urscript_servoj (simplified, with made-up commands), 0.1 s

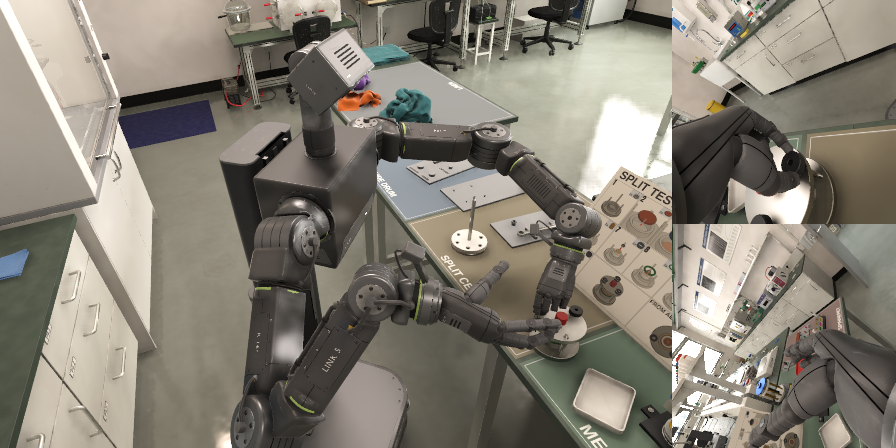R joints 16 54 19 142 49 -67 132, 476 -273 409, 69 73 5, 71 -65 -27, 81, tips 13 -10 103, 18 89 104, 3 90 105, -11 90 102, -24 88 86. L joints 84 25 -95 74 121 -61 -65, 538 22 98, 0 -1 -100, 21 98 -1, 11, tips 8 -22 105, 17 -54 105, 6 -38 58, -8 -35 52, -18 -34 47. Torso joints 743. Base. Camera 434 -729 852, -36 72 -60, 92 39 -8
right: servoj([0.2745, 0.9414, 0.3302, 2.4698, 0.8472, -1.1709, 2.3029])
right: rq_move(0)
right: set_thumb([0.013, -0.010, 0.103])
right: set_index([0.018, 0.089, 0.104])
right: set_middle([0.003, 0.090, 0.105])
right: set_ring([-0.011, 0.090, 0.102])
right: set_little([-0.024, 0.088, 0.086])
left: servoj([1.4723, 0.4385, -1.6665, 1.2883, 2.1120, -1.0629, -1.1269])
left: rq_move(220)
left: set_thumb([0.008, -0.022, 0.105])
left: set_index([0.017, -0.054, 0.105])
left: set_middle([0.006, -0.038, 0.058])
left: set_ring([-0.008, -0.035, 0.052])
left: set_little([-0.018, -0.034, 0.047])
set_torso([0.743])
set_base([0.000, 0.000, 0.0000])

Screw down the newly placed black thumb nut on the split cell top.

left: servoj([1.4718, 0.4373, -1.6661, 1.2865, 2.1125, -1.0634, -1.1284])
left: rq_move(255)
left: set_thumb([0.008, -0.040, 0.101])
left: set_index([0.019, -0.039, 0.101])
left: set_ring([-0.009, -0.035, 0.051])
left: set_little([-0.017, -0.034, 0.047])
